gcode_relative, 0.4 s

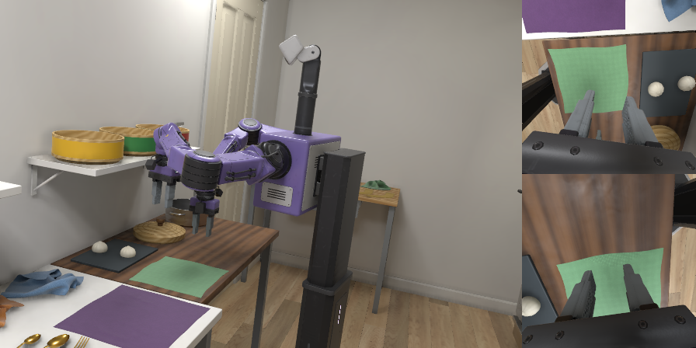R 332 134 919, 0 0 -100, -98 -19 0, 41. L 363 334 1056, 1 0 -100, 100 -7 1, 41. Base. Camera -567 1549 1457, 43 -88 -18, -88 -45 11

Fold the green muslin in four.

T1 G91 G1 X0.7 Y4.7 Z-19.1
T2 G91 G1 X-23.6 Y13.2 Z-75.3 A-0.1 B0.6 C6.4 S41.3
